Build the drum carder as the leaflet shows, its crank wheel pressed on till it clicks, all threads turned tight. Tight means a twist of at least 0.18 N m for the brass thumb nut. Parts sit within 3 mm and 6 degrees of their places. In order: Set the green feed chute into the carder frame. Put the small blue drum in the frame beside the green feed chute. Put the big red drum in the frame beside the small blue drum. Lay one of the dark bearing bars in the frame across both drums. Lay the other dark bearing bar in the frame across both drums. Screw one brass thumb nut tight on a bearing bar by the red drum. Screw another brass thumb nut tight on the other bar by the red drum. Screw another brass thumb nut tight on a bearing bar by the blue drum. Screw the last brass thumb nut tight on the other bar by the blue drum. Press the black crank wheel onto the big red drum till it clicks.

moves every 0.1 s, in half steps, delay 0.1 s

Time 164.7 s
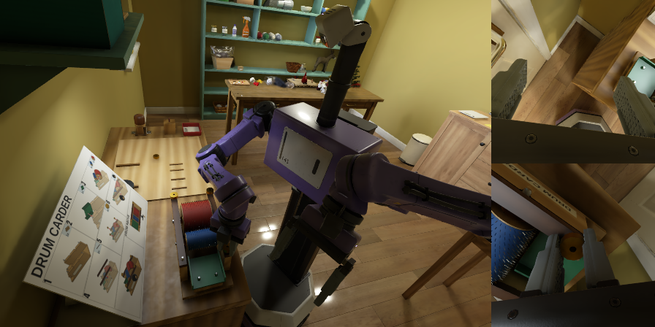C535 R506651352500600501592500460026e485626427 L536604308463587467433500574094e639571320

R500500500
hold
R500496500
R498476502500498500500
R494454508500496500500
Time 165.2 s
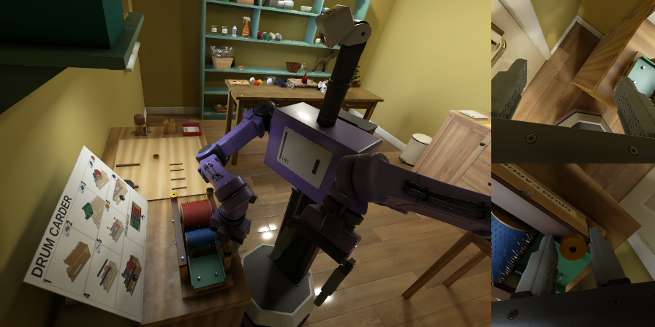C535 R506651352501600501591500459036e485626427 L536604308463587467433500574094e639571320

R480432526500484500500
R467420548500470500500
R453426565498460504500
R447442571496456506503e437448565
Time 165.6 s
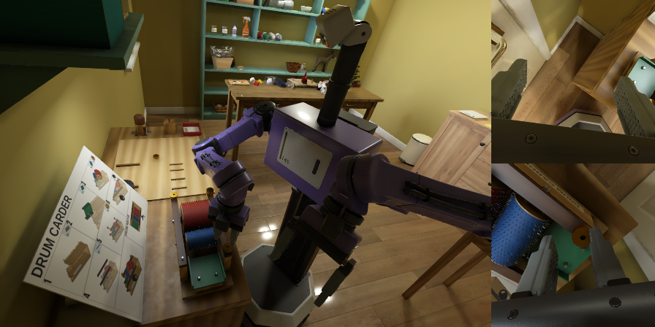C535 R503641356500600501594500467036e480619429 L536604308463587467433500574094e639571320

R445466569494456512500
R447484567492456516500
R449498565490456518500e455490584
R449502563490458518500e461492586
